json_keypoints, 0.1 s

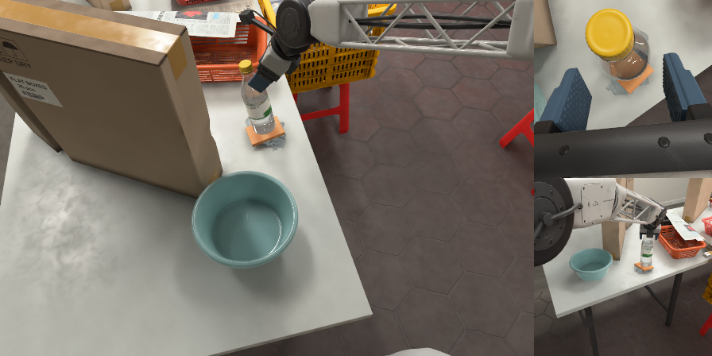R 1205 -219 961, 52 10 -85, 20 -98 0, 68. Camera 831 368 1597, 30 -45 -84, -87 -49 -4
{"arm": {"points": [1142.5, -232.0, 1062.9, 1196.6, -176.4, 961.3, 1214.0, -262.6, 961.5]}}

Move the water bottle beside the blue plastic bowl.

{}
